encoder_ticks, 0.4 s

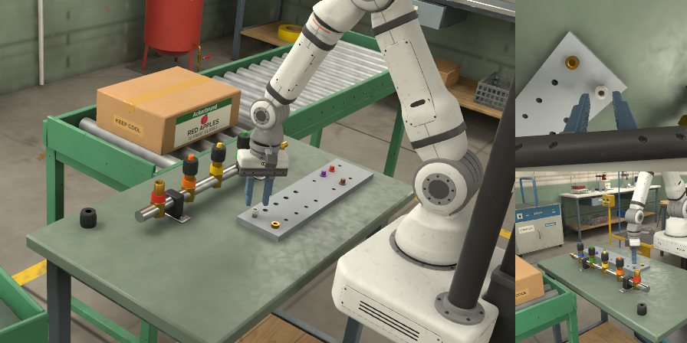R joints -8 28 128 0 24 46, 466 59 62, 0 0 -100, 61 79 0, 30. Torso joints 520. Base. Camera -378 1245 866, 52 -73 -45, -77 -63 12
1954,2366,3499,2048,2324,2568,30,520,0,0,2048

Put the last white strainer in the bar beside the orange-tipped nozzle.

1953,2392,3497,2051,2305,2566,30,520,0,0,2048
